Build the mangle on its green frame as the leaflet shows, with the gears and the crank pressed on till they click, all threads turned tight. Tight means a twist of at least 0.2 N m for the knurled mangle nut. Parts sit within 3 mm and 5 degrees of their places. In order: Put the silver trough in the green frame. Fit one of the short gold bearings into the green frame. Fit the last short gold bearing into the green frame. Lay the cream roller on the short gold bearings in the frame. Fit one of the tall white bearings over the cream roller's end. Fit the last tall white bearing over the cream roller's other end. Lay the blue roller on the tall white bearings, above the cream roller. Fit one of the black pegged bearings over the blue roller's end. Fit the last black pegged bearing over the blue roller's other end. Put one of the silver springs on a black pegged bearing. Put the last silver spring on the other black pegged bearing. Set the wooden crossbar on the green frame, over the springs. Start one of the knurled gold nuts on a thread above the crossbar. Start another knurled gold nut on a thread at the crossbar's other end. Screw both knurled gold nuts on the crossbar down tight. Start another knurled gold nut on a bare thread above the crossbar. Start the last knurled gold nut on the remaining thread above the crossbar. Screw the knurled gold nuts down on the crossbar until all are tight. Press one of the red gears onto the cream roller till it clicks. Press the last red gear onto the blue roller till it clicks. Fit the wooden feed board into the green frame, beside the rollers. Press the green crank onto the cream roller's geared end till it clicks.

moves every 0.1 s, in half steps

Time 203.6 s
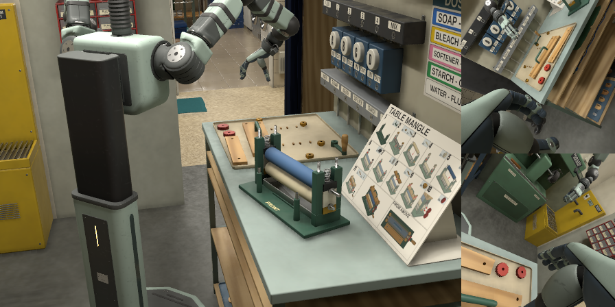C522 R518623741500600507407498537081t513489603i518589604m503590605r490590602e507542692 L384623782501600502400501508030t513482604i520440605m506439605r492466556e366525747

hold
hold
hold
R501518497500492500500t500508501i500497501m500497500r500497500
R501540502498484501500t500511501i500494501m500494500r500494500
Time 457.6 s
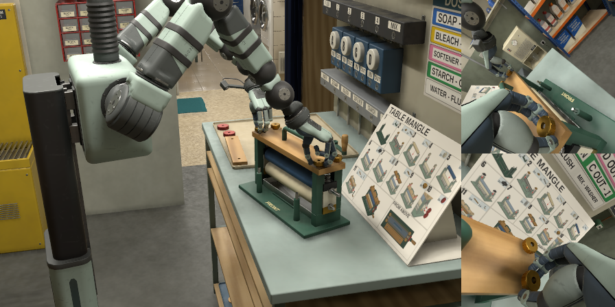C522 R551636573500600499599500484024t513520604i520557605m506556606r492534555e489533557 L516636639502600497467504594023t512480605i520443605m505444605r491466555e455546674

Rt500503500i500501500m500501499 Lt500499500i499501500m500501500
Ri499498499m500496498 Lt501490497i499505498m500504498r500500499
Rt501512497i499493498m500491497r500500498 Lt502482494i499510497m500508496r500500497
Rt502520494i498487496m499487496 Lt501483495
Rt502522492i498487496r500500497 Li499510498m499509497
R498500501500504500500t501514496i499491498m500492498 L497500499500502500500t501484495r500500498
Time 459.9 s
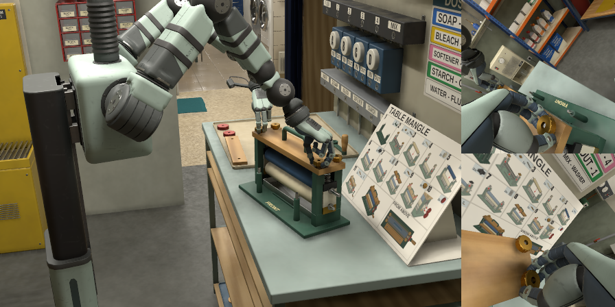C522 R551636572500600499593500462016t514524604i521553605m503552605r492536546e488535562 L517636639502600497488503599016t512476604i520445605m504448604r491463547e458548672

R498502501500510500500t502532485i496482492m501484492 L495502497500510500500
R498502501500518500500t503533484i496481492 L495500497500520500500
R498502501500522500500t503533484 L495500497500524500500
R497500499500522500500m502484491 L495500497500524500500
hold
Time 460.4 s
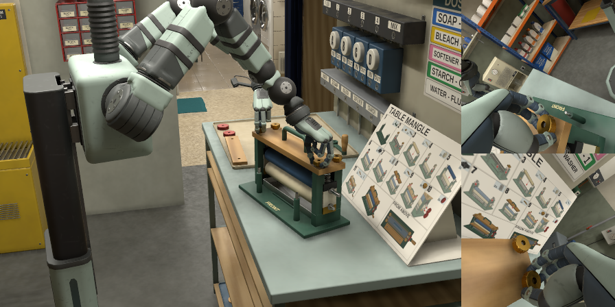C522 R552636573500600499586500449015t511524604i521552605m501552605r492536546e488536565 L517636639502600497503503600016t514475604i522445605m504449604r491463547e461550671

L495500497501506502500
R497500497500502500500 L493500498
Rm505483491
hold
R497500497499502498500 L493500498500504500500t500469485i495520492m501511494
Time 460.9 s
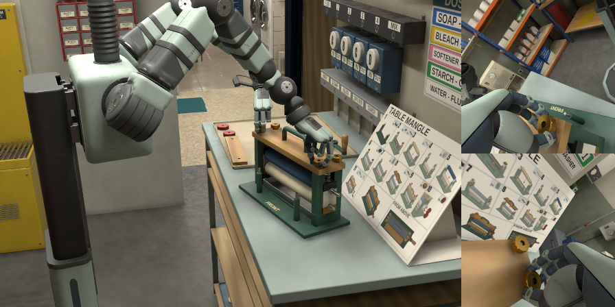C522 R552636573499600499585500447015t510524604i521552605m501551605r492536546e488537565 L517636639501600497505503600016t514475604i522445605m504449604r491463547e461551671

R497500499499510498500 L495500497500512500500
R498500501500518500500t507533484i495481492m502484492 L496502499500520500500
R498502501500516500500
Rm503483491 L496500499500506500500
R494500495500502500500t510533484i497482492m505482490
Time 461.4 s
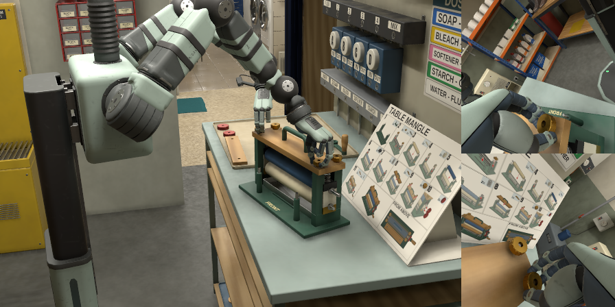C522 R552636573500600499579499439015t507524603i519552605m499552605r492536546e489538567 L517636639501600497515503599016t514475604i518444605m505449604r491463547e463552670

hold
Rt508526490i499486495m504482491 Lt498476490i499516494m500508496
Rt502510498i500494499m500494498 Lt499491498i500506499m500503499
Rt497501499i501498499m493500500 Lt500501500i500499500m500499500
R500502508t495501499i499499499m492501500
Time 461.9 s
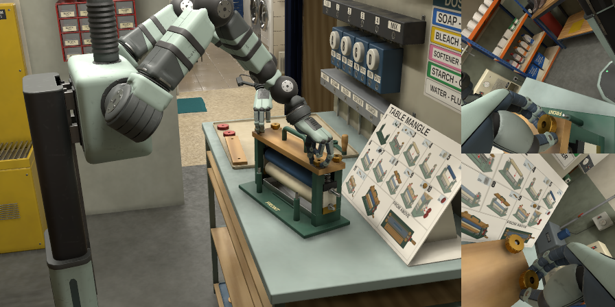C522 R552636572500600499579499438019t510522604i519555606m504552605r492536546e489538567 L517636639501600497515503599018t515477604i518443606m505449604r491463547e463552670

Rt497501499i500499499m496501500 Li500499500m500499500
Rt499500500m499502500 Lt500500499i500499500m500499500
Rt501498500i500501500m499504500r500499502 Lt500502500i499497500m500497500
Rt503495500i500505500m501508500r500499504 Lt499507500i500493500m500492500r500501502
Rt504493500i500509499m502510500r500498505 Lt498508500m500489500r500502505
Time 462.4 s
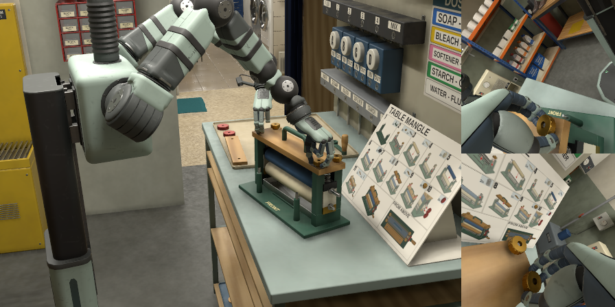C522 R552636573500600499579499439025t509520604i519558606m499557605r492535548e489538567 L517636639501600497515503599026t515480604i518439606m505444604r491464547e463552670

Rm504507500r500498505 Lt498506500i502497499r500502505
Rt502497501i501504500r500499504 Li502500500m500496501r500501505
Ri501500501m503501500r500500503 Lt499500501r500501504
Rm502500500r500500502
R497500497500498500500t501501500i500499500r500500502 Lm500501500
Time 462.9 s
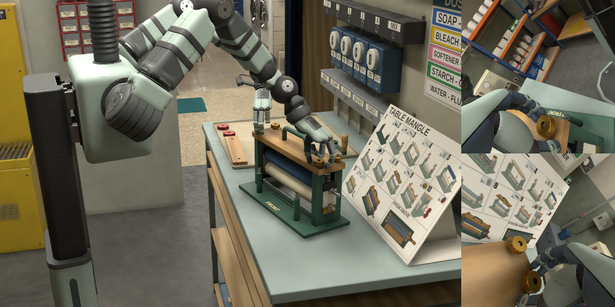C522 R552636573500600499579499439037t512514605i520564606m504564605r492534554e489538567 L517636639501600497515503599037t513485605i520436606m505436605r491466555e463552670

Rm501500500 L497502499500498500500
R499500496
hold
hold
hold
hold
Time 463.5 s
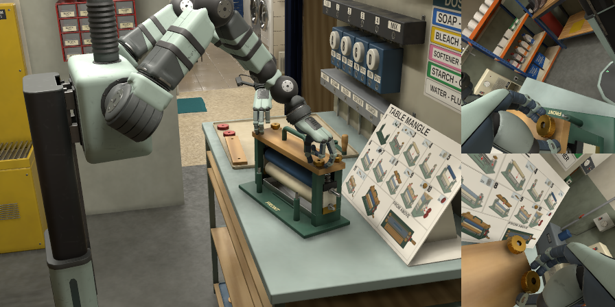C522 R552636573500600499580499439036t512515604i520563605m505564605r492534556e489538566 L517636639501600497514503599036t512485605i520436606m505436605r491466555e463552670

R497502499500498500500 L497500499500498500500t501500499
R497502499500484500500 L497500499497486499500
R497500499502470499500 L497502499497472499500
R496500499502466499500 L496500499500466500500
R497500499500464500500 L496500499500464500500
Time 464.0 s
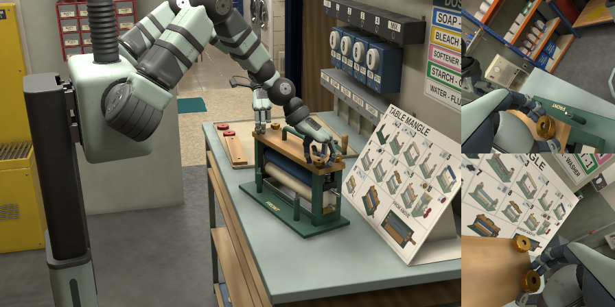C522 R551636573500600499590500457036t512515604i520563605m505564605r492534556e488536563 L516636639501600496494504600036t513485604i520436606m505436605r491466555e460550672

R500500500500464500500 L498500501500464500500t500500501
R498502501500464500500 L498502501500464500500
R497502499500464500500 L498502501500466500500
R497500499502466499500 L496500499500468500500
R497500499502480499500 L497500499500478500500
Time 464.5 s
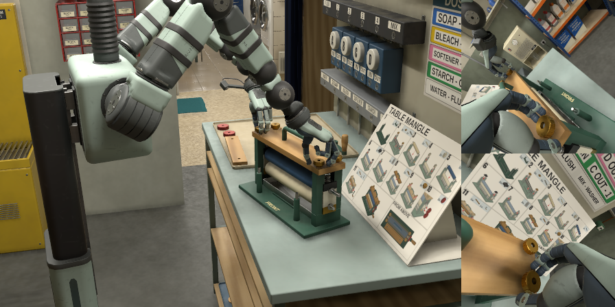C522 R551636573500600500599500488036t512515604i520563605m505564605r492534556e489533556 L516636639502600497464504593036t513485605i520436606m505436605r491466555e455546674

hold
hold
R498502501500500500500
hold
hold
Rt500503500i500497500m500497500 Lt500496500i500505500m500504500
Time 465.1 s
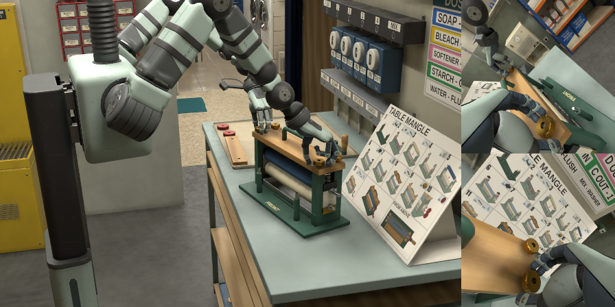C522 R551636573500600500599500489036t512515604i520563605m505564605r492534556e489532555 L516636639502600497462504593036t513485605i520436606m505437605r491466555e454545674

Rt500505500i500495500m500495500 Lt500494500i500506500m500505500
Rm500495500 Li500507500m500505500
Rt500504500i500495500m500495500 Lt499494500i500507500m500505500
Rt500504500i500495500m500495500 Lt499495500i500505500m500505500
Rt500504500i500495500m500495500 Lt500497500i500501499m500505500
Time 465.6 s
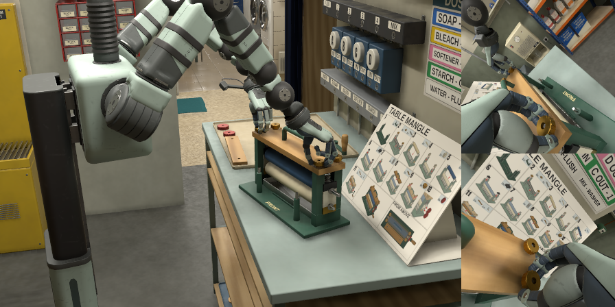C522 R551636573500600500599500488023t513521605i520556605m505556605r492534556e489532555 L516636639502600497462504593022t513479605i520443606m505444606r491466555e454545674

Rt500504500i500495500m500495500 Lt500500499m500505500
Rt500505499i499498499m500498499 Lt500492498i499507499m500502499
Rt501514496i499494498m500494497r500500498 Lt501483495i498512498m500506497r500499498
Rt502523492i498490496m500490495 Lt501480494i498513497m500507496r500500497
R497502499500502500500t503523491i499489496r500500497 L498500501499504498500
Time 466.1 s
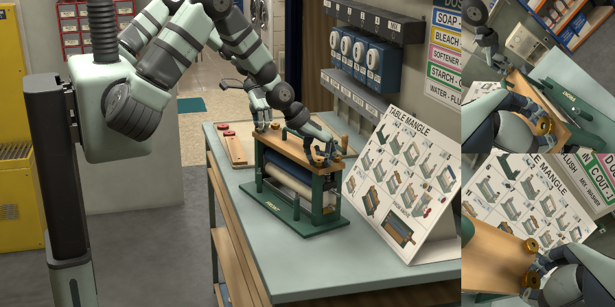C522 R551636573500600500599500488019t512524604i520555605m506555605r492534554e489532555 L516636639502600497463504593019t513477605i520445606m505446605r491466553e454545674

R499502498500508500500t503523491i498487496m499488495 L497500499501510497500m500507497r500500498
R500502500500510500500t503523492r500500498 L497500499502510499500t501481494r500500498
Rr500500498 Lt501478493i498513496m500509497r500500498
Rt505523492r500500498 Lt502476491i498514495m500510496r500500498
Lt502475491i498515495r500499498
Rr500500498 Lr500499498
